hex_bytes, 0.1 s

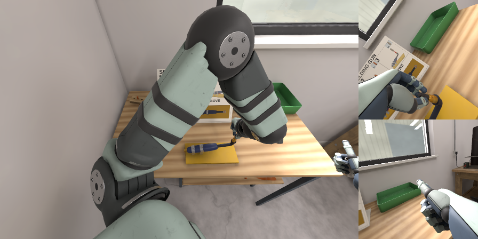R 463 417 210, -46 51 73, 82 -7 57, 0, tips 55 80 67, 19 34 50, 5 31 48, -10 29 45. L 237 479 335, 0 100 1, -13 1 -99, 4, tips 11 -30 105, 20 -48 106, 4 -45 104, -8 -36 46. Base. Head 52 49. Camera 1488, 0 75 66, 100 0 0

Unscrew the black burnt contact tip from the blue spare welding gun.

800800800800800800FFF8008008008008008008008008008008008007FF8047FB803801A76D2380D83A8017FF7D78008007B480280080D81A800800800800800
